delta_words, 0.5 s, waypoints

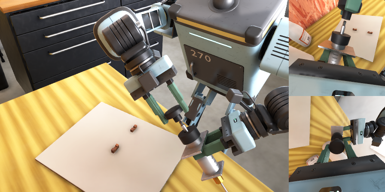R 65 402 429, 55 71 -44, 82 -57 10, 44. L 123 478 384, -81 58 -3, 22 37 90, 38. Base. Camera 648, 0 63 77, 100 1 0

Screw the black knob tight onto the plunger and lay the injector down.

R right 6 down 8 near 5 tipaway 0 close 4 L up 1 tipaway 0 close 9 B500500500
